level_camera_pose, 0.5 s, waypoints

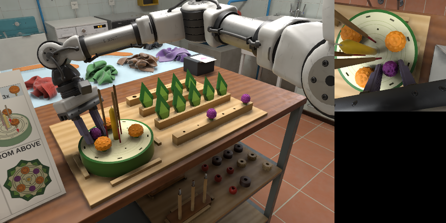R -203 360 515, 32 93 -20, -52 0 -85, 36. Base. Camera 1273, -2 50 87, 100 3 0
R449590379532593480448500415036 B500500500

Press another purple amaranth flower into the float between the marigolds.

R450576386534593484457500410036 B499500500
